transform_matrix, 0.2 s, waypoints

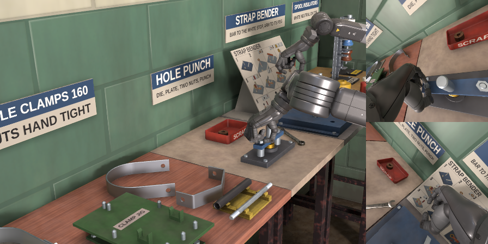R 529 -389 193, 0 0 -100, 100 0 0, 13, tips 17 27 106, 17 67 108, 6 44 74, -9 40 66, -21 39 59. L 551 11 56, 0 0 -100, -97 -24 0, 5, tips 18 -32 106, 18 -60 107, 6 -44 72, -10 -40 64, -22 -39 58. Base. Camera 247 1334 606, 37 -87 -33, -92 -38 -4
right matrix: 0.001 1.000 0.000 0.529 1.000 -0.001 0.003 -0.389 0.003 0.000 -1.000 0.193; gripper: 0.013; thumb: 0.017 0.027 0.106; index: 0.017 0.067 0.108; middle: 0.006 0.044 0.074; ring: -0.009 0.040 0.066; little: -0.021 0.039 0.059
left matrix: 0.244 -0.970 -0.005 0.551 -0.970 -0.244 0.004 0.011 -0.005 0.004 -1.000 0.056; gripper: 0.005; thumb: 0.018 -0.032 0.106; index: 0.018 -0.060 0.107; middle: 0.006 -0.044 0.072; ring: -0.010 -0.040 0.064; little: -0.022 -0.039 0.058
base: 0.000 0.000 0.000

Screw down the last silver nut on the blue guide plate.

right gripper: 0.012; middle: 0.006 0.044 0.073; ring: -0.009 0.040 0.065
left matrix: -0.265 -0.964 -0.001 0.552 -0.964 0.265 0.004 0.010 -0.004 0.002 -1.000 0.057; gripper: 0.000; thumb: 0.018 -0.041 0.102; index: 0.020 -0.052 0.103; middle: 0.006 -0.044 0.069; ring: -0.010 -0.040 0.062; little: -0.021 -0.039 0.057
